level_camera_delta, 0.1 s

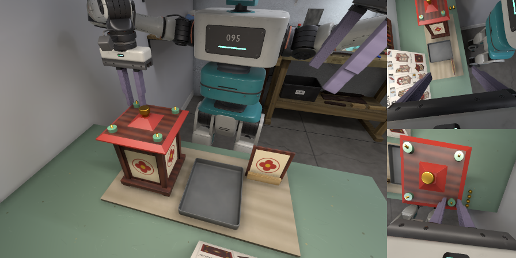R -182 292 506, 0 100 0, -96 0 26, 33. L 281 143 378, -30 95 9, 29 0 96, 128. Base. Camera 552, 0 62 78, 100 -1 0

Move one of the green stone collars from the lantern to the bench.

R500500500500500500484 L500500500 B500500500
